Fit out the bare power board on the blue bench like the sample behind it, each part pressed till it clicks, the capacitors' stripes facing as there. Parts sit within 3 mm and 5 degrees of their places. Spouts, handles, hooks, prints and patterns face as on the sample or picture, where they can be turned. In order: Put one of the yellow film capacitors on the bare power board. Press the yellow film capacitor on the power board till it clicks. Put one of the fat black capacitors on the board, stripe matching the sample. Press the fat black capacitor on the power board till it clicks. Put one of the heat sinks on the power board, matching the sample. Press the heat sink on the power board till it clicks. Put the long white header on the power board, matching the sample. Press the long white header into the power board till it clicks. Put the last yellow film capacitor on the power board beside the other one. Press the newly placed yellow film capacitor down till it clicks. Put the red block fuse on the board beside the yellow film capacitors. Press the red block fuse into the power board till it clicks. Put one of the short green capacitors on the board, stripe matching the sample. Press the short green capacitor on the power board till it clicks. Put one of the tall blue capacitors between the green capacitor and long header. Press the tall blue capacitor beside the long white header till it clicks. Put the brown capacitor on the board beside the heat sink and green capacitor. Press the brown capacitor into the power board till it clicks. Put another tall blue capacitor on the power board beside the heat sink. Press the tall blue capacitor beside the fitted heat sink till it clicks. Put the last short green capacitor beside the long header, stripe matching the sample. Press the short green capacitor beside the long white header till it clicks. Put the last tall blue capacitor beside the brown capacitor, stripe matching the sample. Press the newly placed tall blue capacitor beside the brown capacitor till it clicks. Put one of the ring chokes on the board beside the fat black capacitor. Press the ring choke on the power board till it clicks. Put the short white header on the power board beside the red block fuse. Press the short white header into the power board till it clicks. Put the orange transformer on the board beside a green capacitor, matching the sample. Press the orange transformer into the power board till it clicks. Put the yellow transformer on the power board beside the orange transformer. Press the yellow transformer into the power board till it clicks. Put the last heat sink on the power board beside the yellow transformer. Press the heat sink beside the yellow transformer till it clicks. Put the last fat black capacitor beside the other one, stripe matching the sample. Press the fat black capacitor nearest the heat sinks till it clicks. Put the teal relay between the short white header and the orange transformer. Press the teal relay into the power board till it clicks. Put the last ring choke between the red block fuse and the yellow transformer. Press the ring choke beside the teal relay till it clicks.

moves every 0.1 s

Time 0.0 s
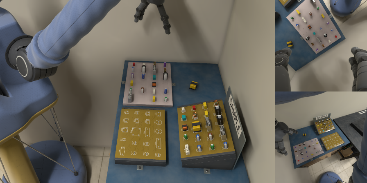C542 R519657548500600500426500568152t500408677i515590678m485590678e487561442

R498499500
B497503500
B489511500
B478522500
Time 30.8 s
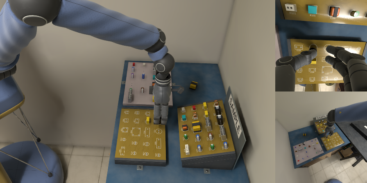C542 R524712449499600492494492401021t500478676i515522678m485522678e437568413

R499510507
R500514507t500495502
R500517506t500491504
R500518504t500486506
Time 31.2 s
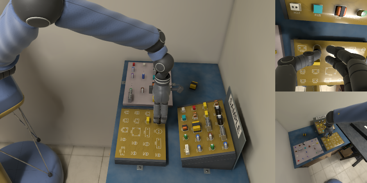C542 R524714452499600492494492400011t500489670i515522678m485522678e440570414

R500517499t500481509
R499514495t500476511
R498506488t500473512
R498498484t500471511
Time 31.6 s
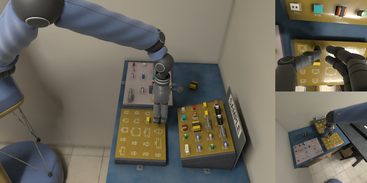C542 R524713451499600493494493400015t500484673i515522678m485522678e439570413

R498491488t500474509
R498487495t500479506
R498488500t500488503
Rt500508498
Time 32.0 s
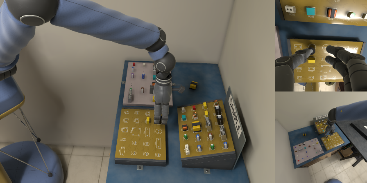C542 R525709447498600492494492400041t500459682i515522678m485522678e436567413

Rt500516496
Rt500515496
Rt500509497
hold
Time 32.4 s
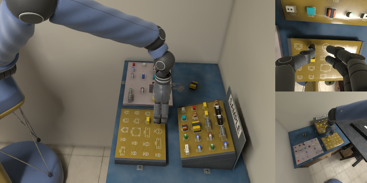C542 R524709447499600491494491401026t500474678i515522678m485522678e435566413

R498496502500501499500t500503499i500499500m500498500
R498491504500502499500e503505495
R499488511500505500500e507512490
R499489521501509500500i500499500e511514493
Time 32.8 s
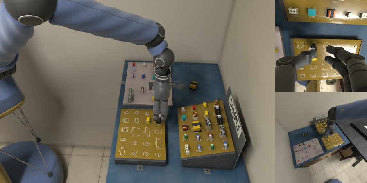C542 R524706448499600491492491401022t500477677i515522678m485521678e435568411

R499491532501514499500e514511502
R499492542501517499500
R499495548501519499500
R499498551501521499500
